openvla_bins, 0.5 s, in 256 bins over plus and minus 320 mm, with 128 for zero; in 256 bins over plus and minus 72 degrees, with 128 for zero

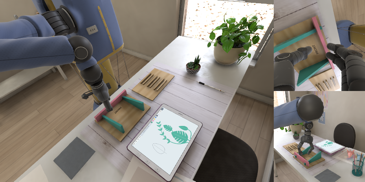R -159 68 779, 7 54 84, -44 -74 51, 42, tips 0 -33 176, 15 31 178, -15 31 178. Base. Camera 698, -12 -68 -72

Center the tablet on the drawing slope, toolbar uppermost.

140 129 119 148 166 172 70 128 128 128 128 128 128 128 128 128 128 128 128
